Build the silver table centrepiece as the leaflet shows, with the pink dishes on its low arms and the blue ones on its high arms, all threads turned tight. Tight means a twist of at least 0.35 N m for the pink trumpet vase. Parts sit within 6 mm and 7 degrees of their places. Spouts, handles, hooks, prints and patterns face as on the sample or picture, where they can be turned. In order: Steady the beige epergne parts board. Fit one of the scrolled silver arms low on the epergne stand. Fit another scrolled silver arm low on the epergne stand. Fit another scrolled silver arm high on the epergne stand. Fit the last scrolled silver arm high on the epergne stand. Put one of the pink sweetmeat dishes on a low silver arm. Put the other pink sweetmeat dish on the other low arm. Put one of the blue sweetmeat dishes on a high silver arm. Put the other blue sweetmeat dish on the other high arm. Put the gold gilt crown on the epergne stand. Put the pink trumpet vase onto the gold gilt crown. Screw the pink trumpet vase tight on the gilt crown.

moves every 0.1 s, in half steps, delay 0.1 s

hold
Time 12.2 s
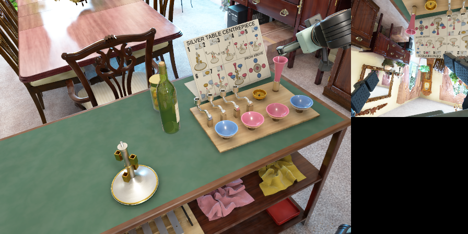C541 R588607455511550586407537490138e642529349

hold
hold
Re507500510
hold
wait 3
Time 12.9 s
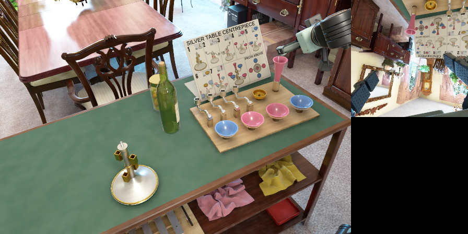C541 R588607455511550586407536490138e643529350

B501501500
B503504500
B507509500
B512515500
B517521500
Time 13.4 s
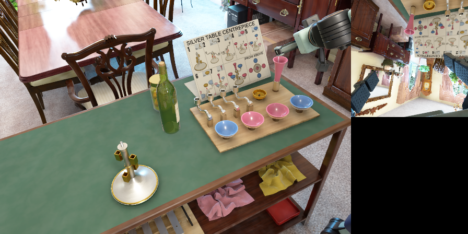C541 R585607455510550586407536490138e641529350

B520526500
B523529500
B526532500
B527534500
B528535500
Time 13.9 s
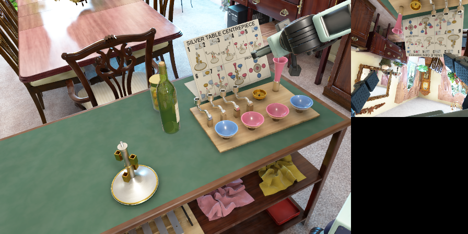C541 R566607452510550586407536490138e622529347

B528535500
B528535500
B526534500
B524531500
B522528500
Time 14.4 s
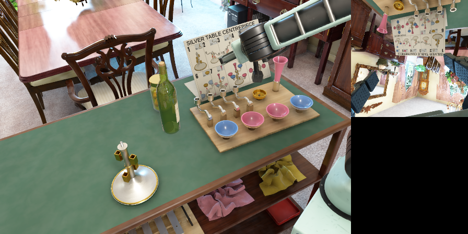C541 R541608449511550586407537490138e598529344

B519524500
B516519500
B512514500
B507508500
hold
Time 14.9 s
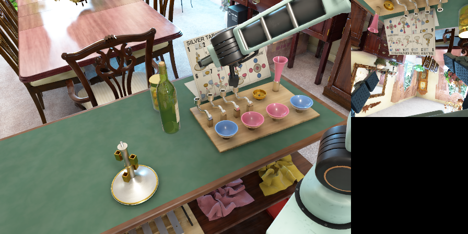C541 R527608447511550586407537490138e583529342

hold
hold
hold
R499500501500498500460
R490494510502494496460
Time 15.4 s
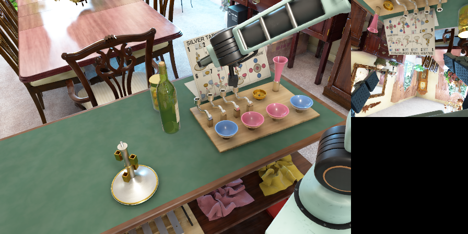C541 R527607447510550586407537490138e582529342

R480488519504486490460
R464480535507472482460
R451470547510460473460
R439468552512452466460
R435470551514446459460
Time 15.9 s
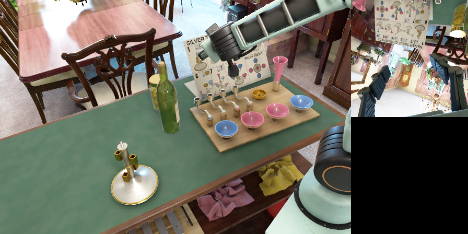C541 R518602456497544590419552472085e580529343

R438476545515444452460
R444484537514446451470
R454494530514446451500
R461504523512446449500
R473514518510450446500
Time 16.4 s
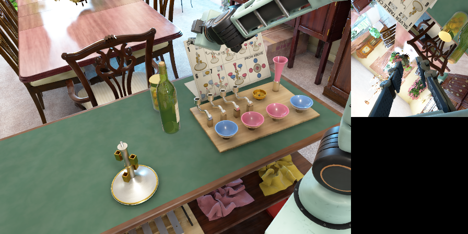C541 R503599466470541586471582451033e575529346

R481522515510452446500
R493530513510450444500
R504538507507452444500
R518542502504454444500
R530548499503454445500
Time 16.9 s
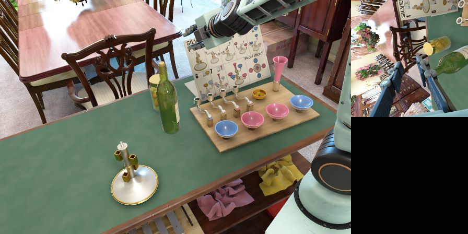C541 R501607470457554573538584460033e571529350

R544554500501454443500
R557556498498456443500
R572558494494456442500
R584556492491458442500
R601554489488458442500
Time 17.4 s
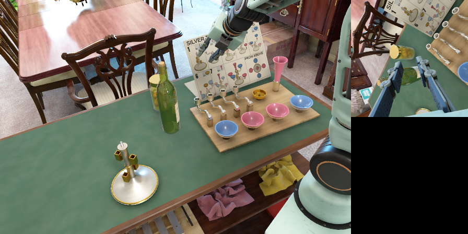C541 R516621468465577554587548488033e568530355

R609550487487458443500
R604540487487466452500
R589530486487474460500
R565518490489482471500
R538508494493490484500
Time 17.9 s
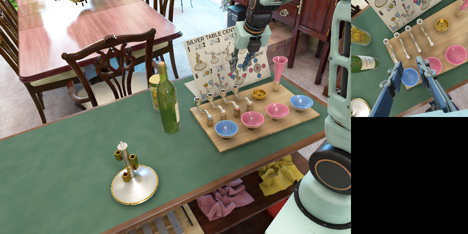C541 R543632465489593536598506516033e565531361

R518504496496496493500
hold
hold
hold
R503510509497498497500
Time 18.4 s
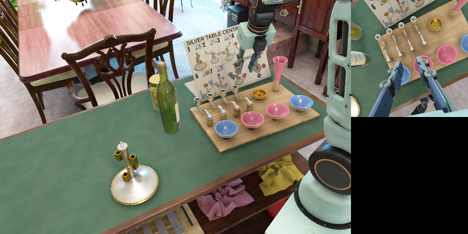C541 R547633464492594533598501519033e565531362

R508524517493496496500
R512544530487494495500
R519558537482492493500
R524572549478490491500
R529582556475488491500
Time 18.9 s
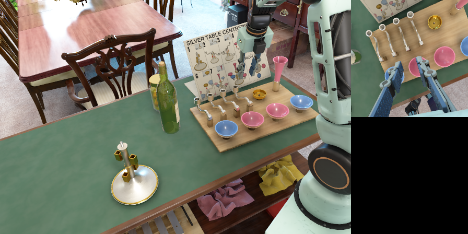C541 R550644471496598522597499525033e558535374

R530586557476488492500e469576618
R529586556477488494500
R522584546482492495500
R519584534487494495500
R512576524492496497500
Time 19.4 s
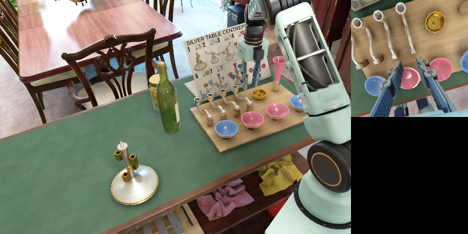C541 R557667485500600499594500534033e551556405

R508566517494498497500
R505548511497498500500
R503530506
R501514501500500500500
R500504500
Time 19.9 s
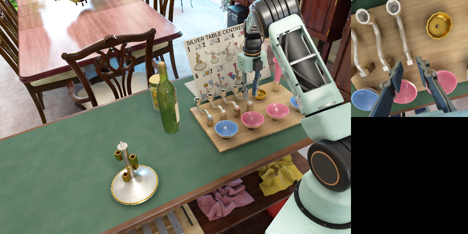C541 R559681489501600495593501536033e551568415

hold
hold
R500512500
R500526500
R500534500
R500534500
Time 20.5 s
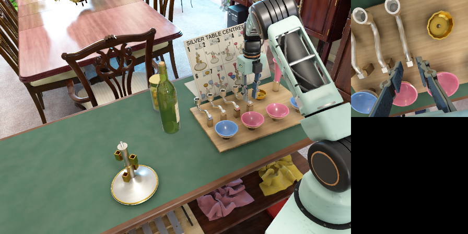C541 R559684489502600495593500536033e551570416

R500532500
R500526500
R500512500
R500504500
hold
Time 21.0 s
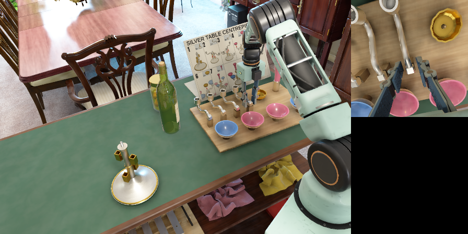C541 R559691489502600495593500536033e551573419

R500500500500500500467
hold
hold
hold
hold
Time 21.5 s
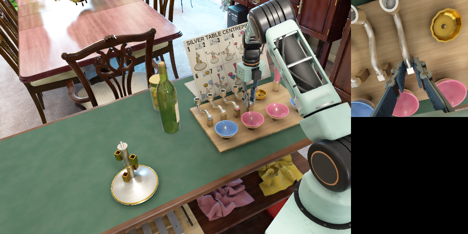C541 R559691489502600495593500536020e551573419

hold
R500498500
R500488500
R500476500
R500456500
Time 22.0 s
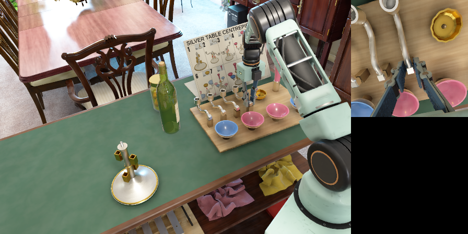C541 R559691489502600495593500536020e551573418

R500434503
R500424503
R500416500
R500430500
R500452500
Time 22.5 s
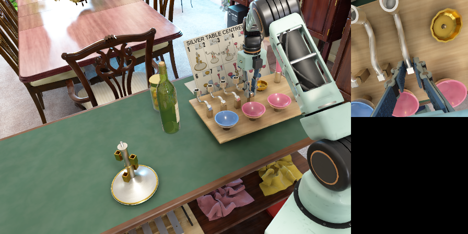C541 R559676489502600494593500536020e552567415

R500478497
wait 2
R501486499
hold
R501486499
R503484497
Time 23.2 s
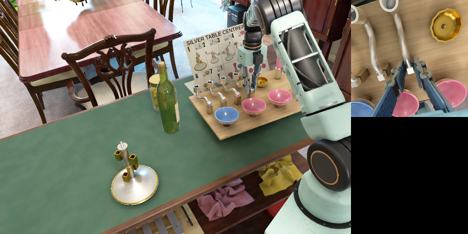C541 R559674489502600495593500536020e552565413

hold
hold
hold
R499496499
R500508497
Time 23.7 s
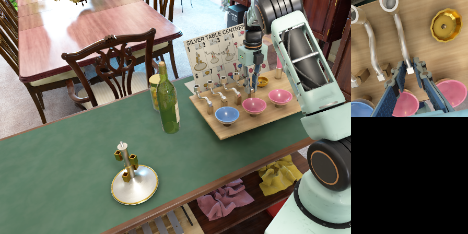C541 R559673489502600495593500536020e552565413

R500522497
R500530497
R499534499
R500534497e491524514
R500526497e493520513
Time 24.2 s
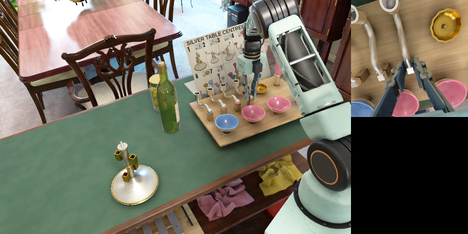C541 R559684489502600495593500536020e552569416

R500516497
R501506499
R500512497500500500513
R500504497500500500500
hold
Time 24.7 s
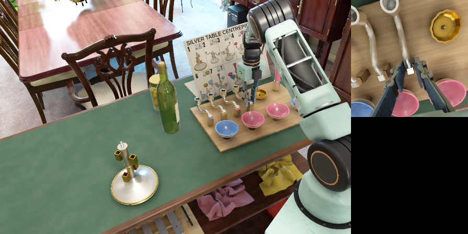C541 R559690489502600495593500536027e551573418

hold
hold
hold
hold
R500498500
R500494500500500500467
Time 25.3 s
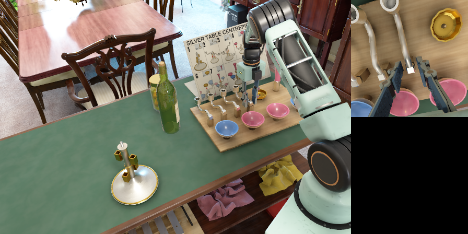C541 R559691489502600495593500536033e551573418

R500494500
hold
hold
hold
hold
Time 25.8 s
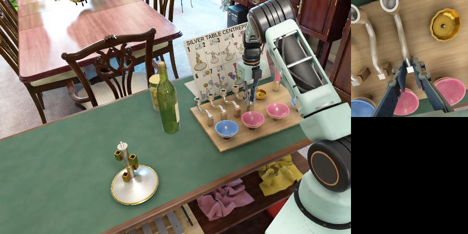C541 R559690489502600495593500536017e551573418

hold
hold
hold
R500498500
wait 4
R499500501
hold
hold
R499488501
R499476501
